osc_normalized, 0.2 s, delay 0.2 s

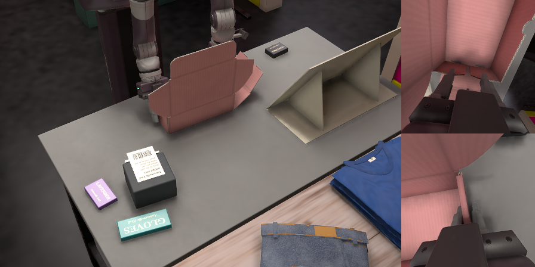R 443 -110 24, 48 -6 -87, 2 -100 8, 21. L 424 125 86, 0 0 -100, -100 -3 0, 61. Base. Camera 1474 -463 1029, -64 31 -71, 45 90 -1

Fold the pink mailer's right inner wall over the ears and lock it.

[0.006, 0.008, 0.014, 0.000, 0.000, 0.000, 0.56, 0.008, 0.022, 0.130, -0.005, 0.010, 0.078, -0.33, 0.000, 0.000, 0.000]
